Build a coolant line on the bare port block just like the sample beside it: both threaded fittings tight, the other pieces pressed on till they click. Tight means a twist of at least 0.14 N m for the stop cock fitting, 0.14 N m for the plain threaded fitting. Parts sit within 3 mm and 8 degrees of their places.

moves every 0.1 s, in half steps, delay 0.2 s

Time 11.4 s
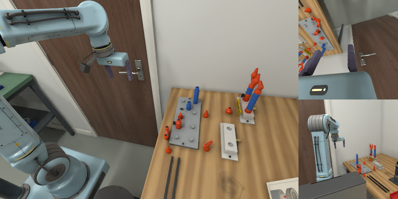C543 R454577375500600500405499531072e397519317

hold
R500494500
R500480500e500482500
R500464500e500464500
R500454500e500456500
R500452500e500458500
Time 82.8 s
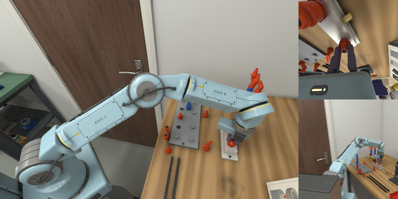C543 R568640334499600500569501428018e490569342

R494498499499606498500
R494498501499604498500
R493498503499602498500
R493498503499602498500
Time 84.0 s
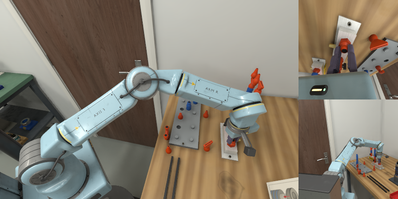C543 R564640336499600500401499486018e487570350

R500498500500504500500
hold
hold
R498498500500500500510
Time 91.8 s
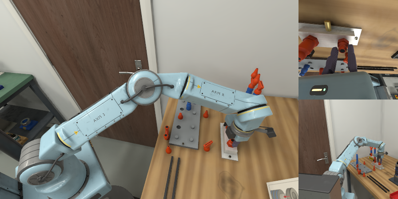C543 R567640333500600500523500403026e489568342

R509500506502396500500
R506500510502394500500
R506500510500394502500
R504500509500394502500e506498483
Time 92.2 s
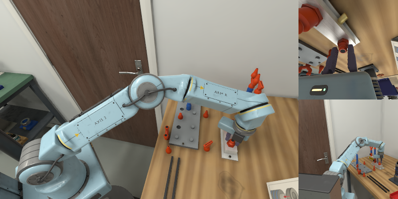C543 R569640335500600500586500449026e490568339

R501500513500394502500
R500498510502394500500
R497502512500396502500
R496500509500398502500
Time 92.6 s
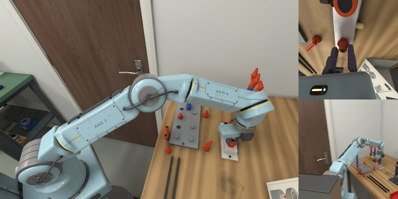C543 R569640337500600500597500526026e491567337

R493500511500400502500
R492500506500402500500
R491500504502406500500
R492500500500428502500
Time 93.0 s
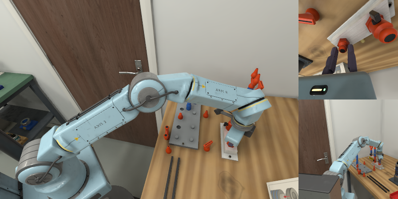C543 R568640339500600500552500586026e490565336

R495500497500454500474
R497500497500478500500
hold
R499500498
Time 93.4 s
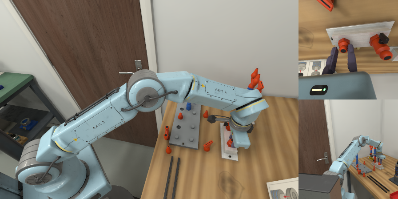C543 R566640339500600500515500599020e490563334

R499500498500500500500
hold
hold
hold
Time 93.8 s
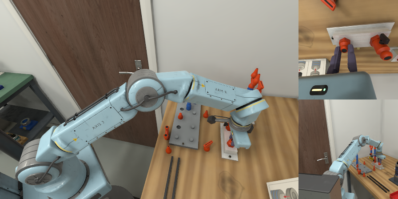C543 R566640338500600500515500599018e490563334

hold
R500500498500516500500
R502500499500536500500
R505500497500566500500
R505500495500592500500
R505500495499604498500
